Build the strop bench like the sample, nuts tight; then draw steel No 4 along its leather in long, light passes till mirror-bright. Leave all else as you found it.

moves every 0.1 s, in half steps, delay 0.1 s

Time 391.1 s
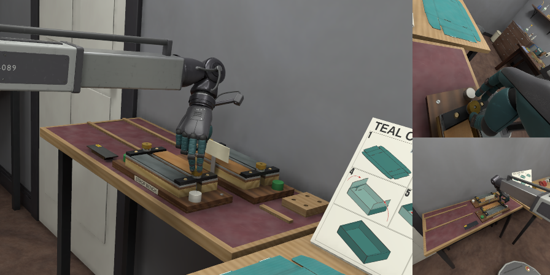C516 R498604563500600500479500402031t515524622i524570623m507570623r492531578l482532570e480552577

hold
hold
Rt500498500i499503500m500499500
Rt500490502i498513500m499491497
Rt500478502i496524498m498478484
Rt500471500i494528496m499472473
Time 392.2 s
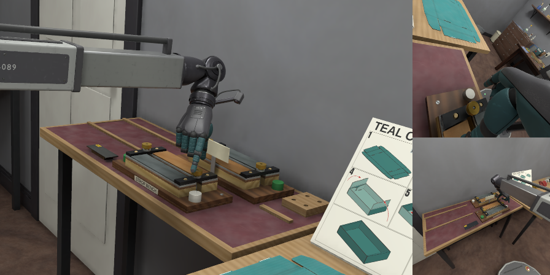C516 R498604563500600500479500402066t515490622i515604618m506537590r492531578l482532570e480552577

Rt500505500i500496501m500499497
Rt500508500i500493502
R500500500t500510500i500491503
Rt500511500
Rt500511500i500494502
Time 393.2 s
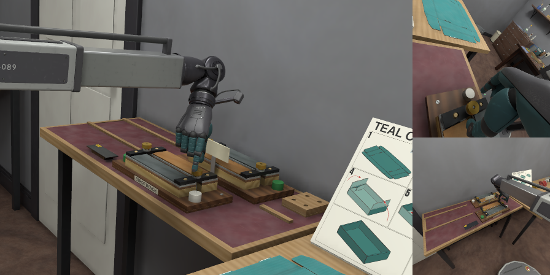C516 R498604563500600500479500402030t515514622i515582623m506536587r492531578l482532570e480552577

Rt500504500
Rt500505500i500494500
Rt500506500i500495500
Rt500496500i500494500
Rt500500499i501490499m500500499r500500498l501500499
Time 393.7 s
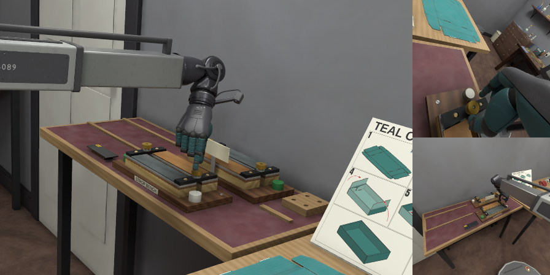C516 R498604563500600500479500402019t515520622i515573623m506536587r492531578l482532570e480552577

Ri500499500m500501500r499500500l500500501
R500500498500468500500t500505500
R500500498500422500500t500504500m500500501l500500501
R500500500500396500500
R500498500500388500500t500502500
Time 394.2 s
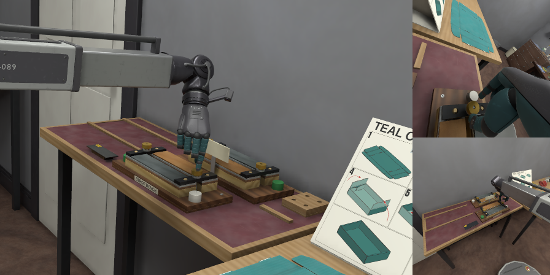C516 R498604563499600500525500403017t515522622i515571623m506537587r491531578l481532570e468552574

R500498498500386500500
R499500498500388498500
R499500498502388499500
R500498498502386499500
R500498498502386499500
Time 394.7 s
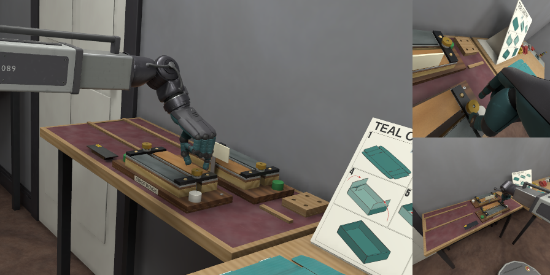C516 R498605563498600499599502483015t515524622i515572623m506536587r491531578l481532570e450552554

R500498498502388499500
R501498496502390499500
R503498497502392499500
R505498497504400499500
R504498499504410499500
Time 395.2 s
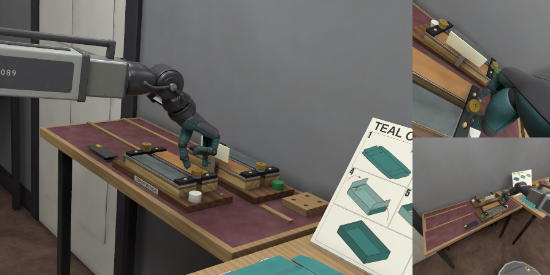C516 R497605563499600498575502566015t515524622i515572623m506536587r491531578l481532570e457552533

R504504499502436499500
R502516499502470500500
R500524500
R502524499
R502516499
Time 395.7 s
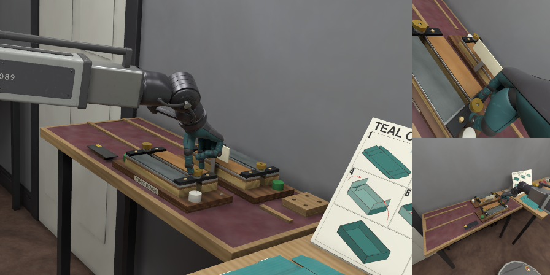C516 R497609563500600499554501584015t515524622i515572623m506536587r491531578l481532570e463555529

hold
hold
Ri500498500
R502500500500500498500t500503500i501492499
R501500502t500504500i501491499
Rt500505500i501494499
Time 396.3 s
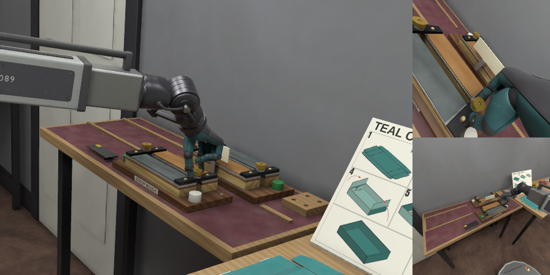C516 R498609563501600500554500584011t515526622i515567623m506536587r491531578l481532570e463556529

R500500500502498500500t500504500i500501500
Rt500504500
R500500498500500500500t500504500i500503500
Rt500501500i500501500
Rt502520492i503480495m500499497r501500497l501500499
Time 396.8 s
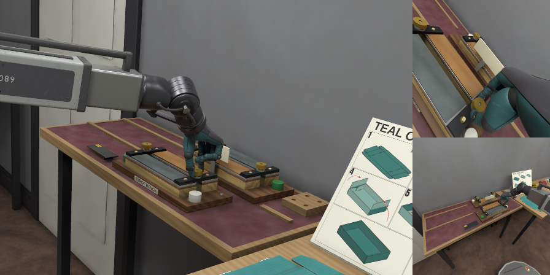C516 R497609563501600500553500585008t515530622i515569623m506536587r491531578l481532570e463556529

Rt505538479i507460483m500498496r501499496l502499496
Rt506542473i508455477m500498496
Rt507543471i509454475m500498496r500499496l502499496
Rt508546468i511451471m500498496r500499496l502500496
R502500500500502500500m500498496r500499496l501500496
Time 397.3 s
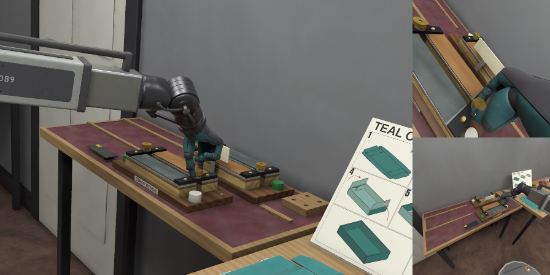C516 R497610563501600500553500585002t516533621i515566622m506534582r492530573l483531565e462556529

R502500500500516500500i511450470m500499496r500499496l501499496
R503500503500530500500t507544468m500499496r500499496l500499496
R503500503500536500500m500499496r500499496
R504500501500538500500m500499496r500499496l500500498
R504500501500538500500m500499496r500499496l501501498
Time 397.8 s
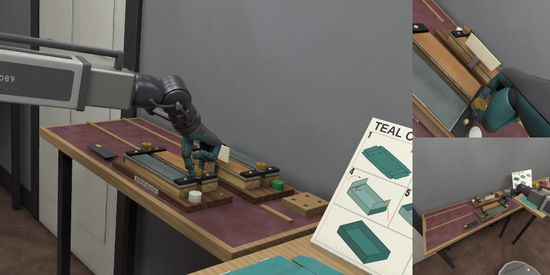C516 R497610563500600500572500569000t512534621i516566622m507532576r492528568l483530559e457556532

R504500501500538500500
R504500499500538500500t513544468m500500497r500500497l500501499
R506500500500538500500
R506500500500538500500
R505498497500540500500t516544468i509451471m500501498r500501498
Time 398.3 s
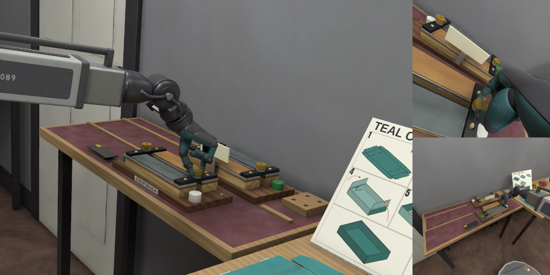C516 R497610564500600501591500540000t508534620i517565622m507532572r492528565l483531557e451556537

R505500497500540500500
R505500497498538500500
R505498497498538500500t517544467i509451471r499500498l501500500
R505500497500538500500
R505500497500538500500
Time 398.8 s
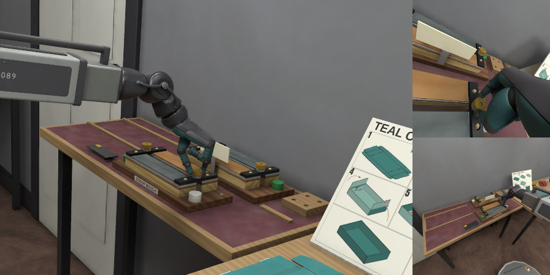C516 R497610564501600501600499507000t511534620i517566622m507533570r492529564l483531556e448556545

R505500497500540502500
R505500497500540502500
R504500499498538500500
R505500497498538500500
R503500497500540502500t517545467i510451471
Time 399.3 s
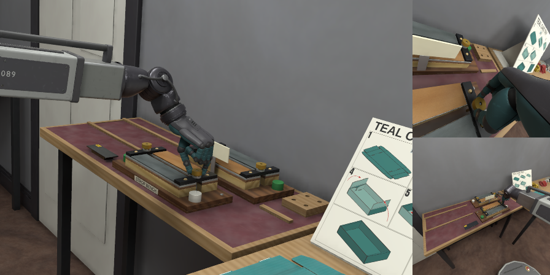C516 R497610564501600500596499473000t511534620i517566622m507533570r492528564l483531556e449557553

R503500497500540502500
R505500497500540502500
R504500499500540500500
R504500499500538500500
R502500499500528502500
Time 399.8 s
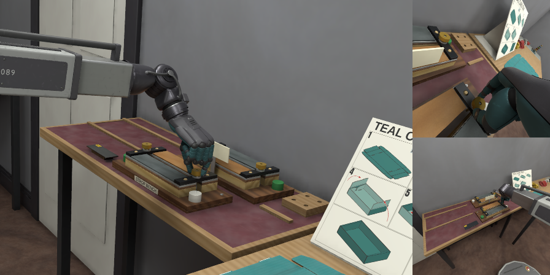C516 R497610564501600501581500441001t512534621i516566622m507533570r492528564l483531556e453557562

R502500499500520502500
R503498497500516500500
R503498497500514500500
R502500499500514502500
R502500499500516502500
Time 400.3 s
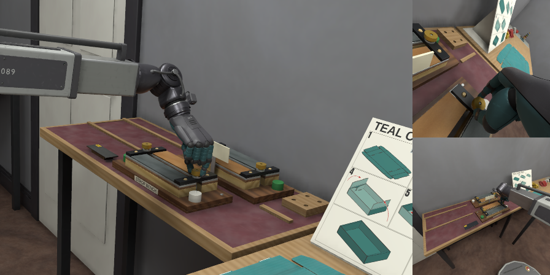C516 R497610564501600500572500431000t511534620i516567622m507533570r492528564l483531556e455557565

R503500497500514500500t518544467
R503500497500514500500
R502500499500516500500
R502500499500514502500
R502500499501514502500
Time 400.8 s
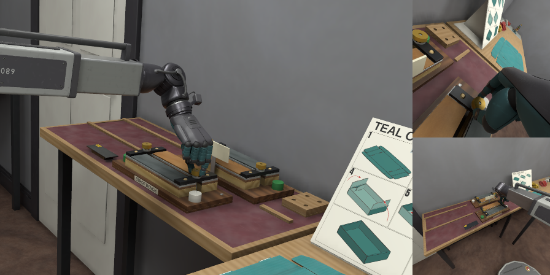C516 R497610564501600500564499423001t513534621i516567622m507533570r492528564l483531556e457557568

R502500499502516500500
R504500499500516500500
R504500499500514500500
R502500499500514500500t517545466i512451472
R503500497500514500500
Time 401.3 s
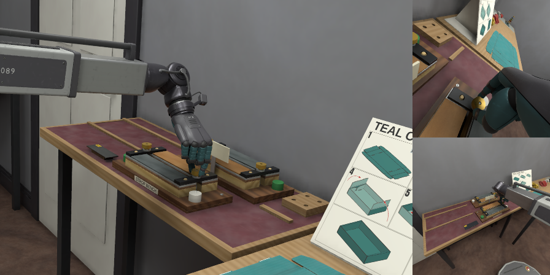C516 R497610564501600500555500416001t513534621i516567622m507533570r492528564l483531556e459557570

R503500497500516502500
R502500499501516502500
R502500499500498500500
hold
hold
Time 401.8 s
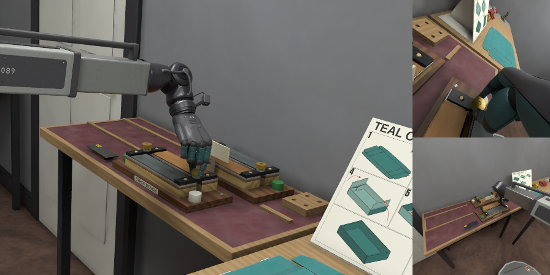C516 R497610564501600500552499415001t514534621i515567622m507533570r492528564l483531556e460557570

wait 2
Rt514539475i509459481l500500501
Rt506516494i502483496r500500499l500500501
Rt500499500i500501500r501500500l501500500
Rr501500500l501500500
Ri500501500r499500500
Rt502500499i500501500r499500500
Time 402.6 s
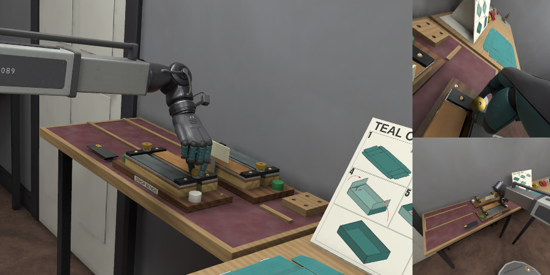C516 R498610564501600500551499414006t513530621i515569622m507533570r492528564l483531556e460557570

Rt502499499i500502500
hold
R500496498t501498499i500503500
R500482498i500501500
R500466500t500499500
R497466505500490500500t500497501i499501500m500500506r500500504l500500506
R491474512500478500500t501495502m500501505r499501509l500500505
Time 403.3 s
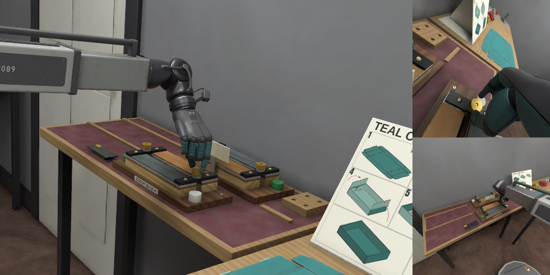C516 R497605564501600500552499415009t514528620i515572622m507533570r492528564l483531556e459552570

R487486517500470500500m500502511l500501509
R484494521500466500500m500501506r500501504l500500504
R484498523500464500500r500501503l500500506
R482500522502462500500i500499500m500501503r500501503l500500505
R482500522502462500500r500501503
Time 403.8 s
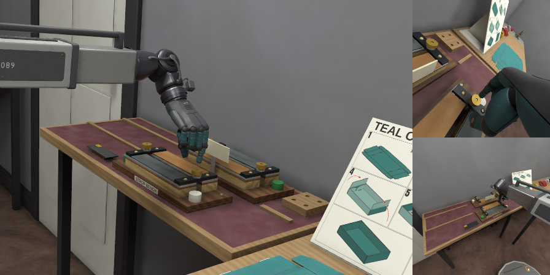C516 R493602570501600500575499434015t515523622i515573622m507534580r492530574l482531566e449550569

R484500523500464500500m500501503r500501502
R484500523500464500500m499501503r500501501l500501502
R484502523502462500500m499501503
R482500522502462500500m500501503
R482500522500464500500m500501503l500501502
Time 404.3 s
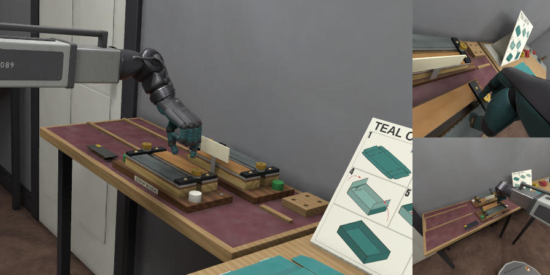C516 R488602576500600500593500464015t515523622i515572623m506535584r492531578l482532569e441550566

R484500523500464500500m500501502l500501501
R484500521502464500500
R484500521502462500500
R484500521502462500500
R484500523502464500500
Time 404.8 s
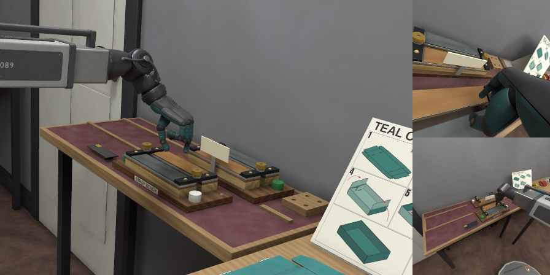C516 R483602583500600500600500498016t515523622i515572623m506536587r492532578l482532570e436550562

R484500523500464500500
R484500523500462500500
R484500523502462500500
R484500521502464500500
R484500521500464500500
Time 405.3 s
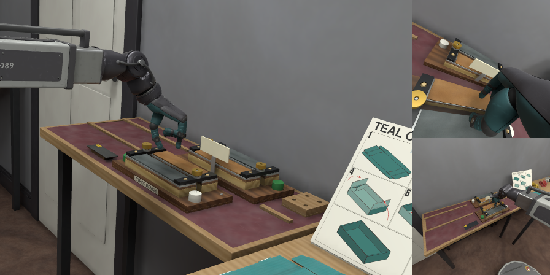C516 R478602589500600500595500532016t515523622i515572623m506536587r492532578l482532570e434550560

R484502523500464500500
R484502523502462500500
R484500523501462502500
R484498523502462500500
R484500523500464500500
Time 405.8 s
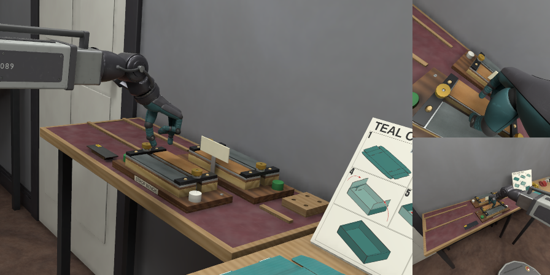C516 R473602596500600500578500563016t515523622i515572623m506536587r492532578l482532570e435550559

R482502522500464500500
R482500522501462502500
R484500523501462502500
R486500523500464500500
R484502521500464500500
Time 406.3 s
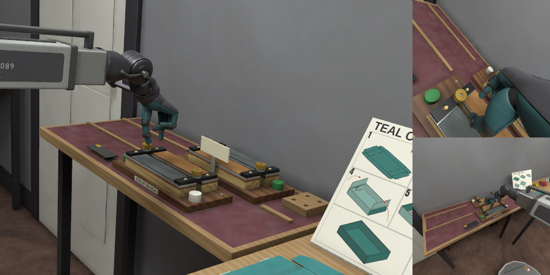C516 R468603602500600500552500585016t515523622i515572623m506536587r492532578l482532570e438551560

R484504521500464500500
R487506519500466502500
R490514516501474502500
R493522511502480500500
R497526505
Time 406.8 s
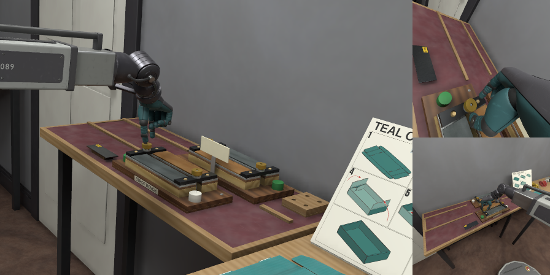C516 R464605608500600500525500597016t515523622i515572623m506536587r492532578l482532570e442553564

R500524502
R500516498500500502500
hold
hold
hold
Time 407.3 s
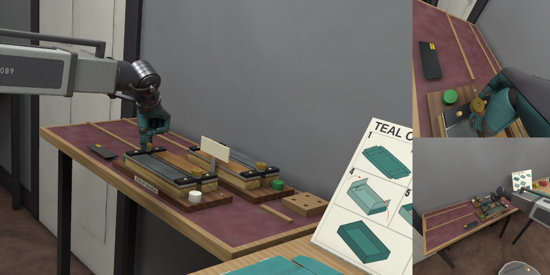C516 R463609608500600500522500598016t515523622i515572623m506536587r492532578l482532570e442556564

R501500496500498500500t500503500
R499502496t500505500i500498500
R499502496500498500500
Rt500504500
Rt500504500
Ri500499500
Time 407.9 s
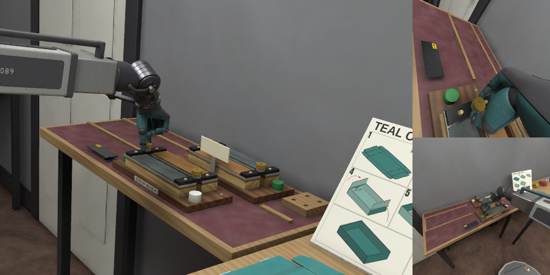C516 R463610608500600500521500598009t515530622i515570623m506536587r492532578l482532570e442556563

Rt500504500
Rt500499500
Ri500499500
hold
Ri500498500
hold
Ri500500501
Rt502520493i503482496m500499498r500499498l501500499
Rt505538480i507462485m500498496r500499496l501499496
Rt508549466i510449470m500498496
R502498499m500498496r500499496l502499496
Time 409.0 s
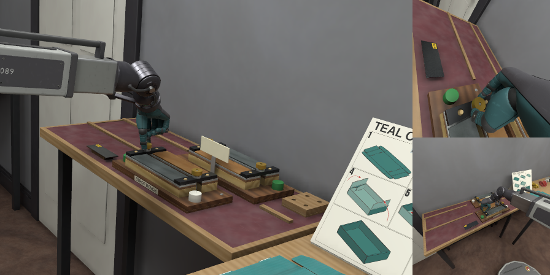C516 R463610608500600500521500598003t516532621i515566622m506535584r492531576l482532567e442556563

Rm500498496r500499496l502500496
Rt508546467m500498496r500499496l501500496
Rm500499496r500499496l501499496
Rt508545468m500499496r500499496l500499496
Ri510449470m500499496r500499496l500500496
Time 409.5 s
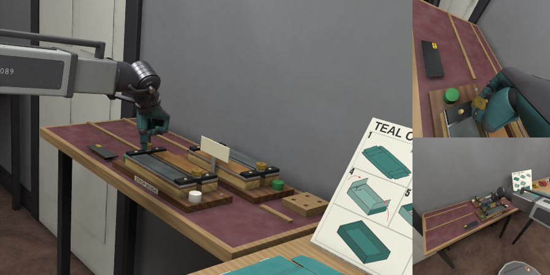C516 R463610607500600500521500598001t516534621i516568622m506532579r492529571l484531561e442556563

Rm500499496r500499496
R502498500500502500500m500499496r500500496
R502498500500516500500
R501498502502530500500m500500497r500500497l501500499
R501498502502536500500
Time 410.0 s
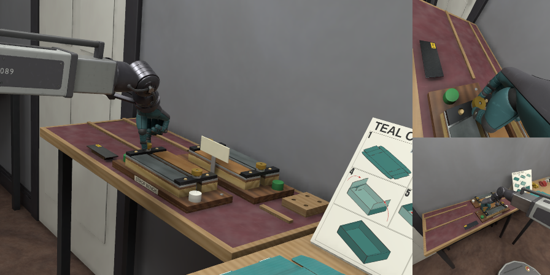C516 R463610607500600500529500596000t515534621i516567622m507531573r492529566l483531557e439556563

R504498501500538500500
R504498501500538500500m500501498r500500497
R504498501500538498500
R504498501500538498500
R506498501500538500500
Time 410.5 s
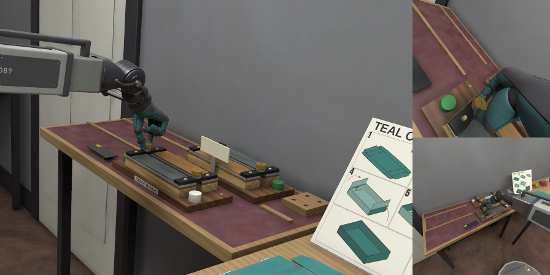C516 R463610607500600501559500581000t512535620i517567622m507532570r492528564l484531556e431556565

R506498501500538500500
R506498501500538500500t514545468l500500501
R504498501500538500500
R506498500500538500500
R504498501498538500500
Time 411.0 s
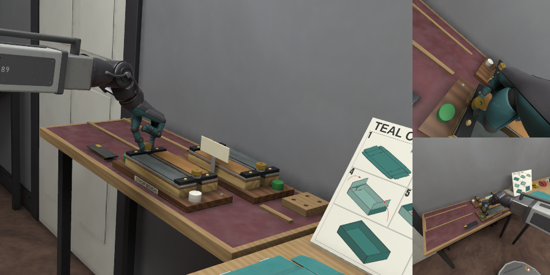C516 R463610608500600501583500556000t513534621i517567622m507532570r492528564l483531556e425556571

R504498501498538500500t513546467i510450471
R506498501500538500500
R506498500500540500500
R504498499500540500500
R504498501500538500500
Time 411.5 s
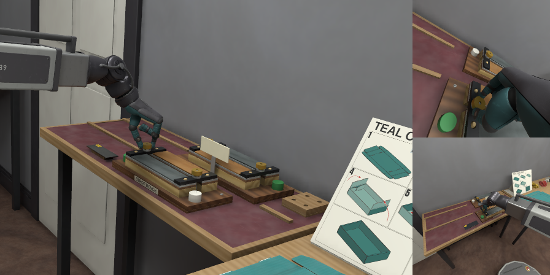C516 R463610608500600500597500524001t514534621i516567622m507532570r492528564l483531556e422556578

R506498501500538500500
R506498500498538500500
R504498499498538500500
R506498500500538500500
R506498500500540500500
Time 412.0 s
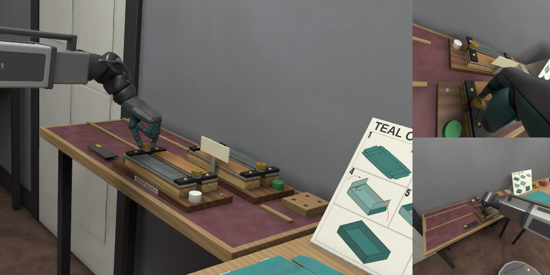C516 R463610608500600500599500490000t514534621i516567622m507532570r492528564l483531556e421556587

R506498500500540500500
R506498500500538500500
R505498497500538500500t514546466i511451472
R505498497500540500500
R507498498498540501500
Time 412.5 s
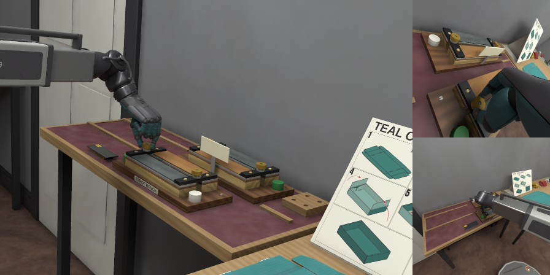C516 R463610608500600501590500456000t513534621i516567622m507532570r492528564l483531556e423557596

R506498500498540501500
R506498500500538500500
R507498498500528500500
R505498497500520500500
R505498497500516500500
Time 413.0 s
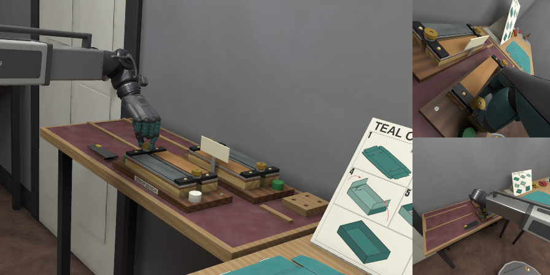C516 R463610608500600500573500432000t512534621i516566622m507532570r492528564l483531556e427557603

R505498497500514502500
R505498497500514502500
R505498497500514500500t517546465
R505498497500514500500
R505498495500516500500
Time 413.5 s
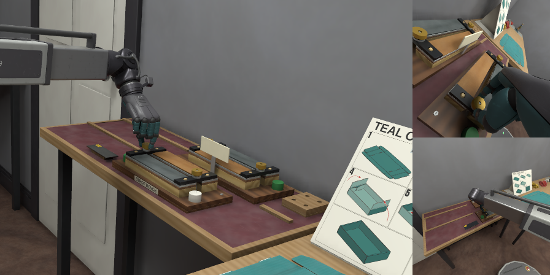C516 R463610608500600500565500424000t512534621i516567622m507532570r492528564l483531556e429557606

R505498497500516500500
R505498497500514500500
R505498497500514500500
R505498497500516500500
R505498497500516500500
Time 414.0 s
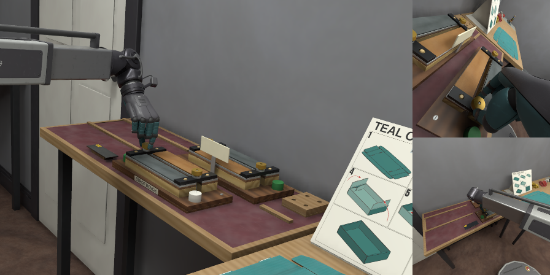C516 R463610608500600500554500416000t512534621i516567622m507532570r492528564l483531556e431557608

R505498495500514500500
R505498495500514502500
R505498497500516502500t518547464i511452473
R505498497500516500500
R505498495500514500500
